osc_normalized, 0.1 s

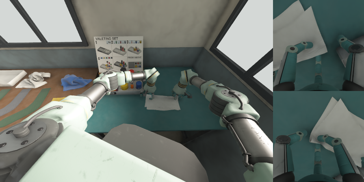R 638 -104 25, 0 0 -100, -37 93 0, 24, tips 0 -44 147, 8 1 144, -8 1 144. L 570 109 24, 0 0 -100, -36 93 0, 60, tips 0 64 149, 23 -13 146, -21 -13 146. Base. Head 22 50. Camera 100 29 653, 59 24 -77, 38 -93 0

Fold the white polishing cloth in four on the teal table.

[0.000, 0.000, 0.000, 0.000, 0.000, 0.000, 0.87, 0.000, 0.000, 0.000, 0.000, 0.000, 0.000, 0.000, 0.000, 0.000, 0.000, 0.000, 0.000, 0.000, 0.000, 0.000, -0.10, 0.000, 0.016, -0.001, 0.015, -0.011, 0.001, -0.016, -0.011, 0.001, 0.000, 0.000, 0.000, 0.000, 0.000]
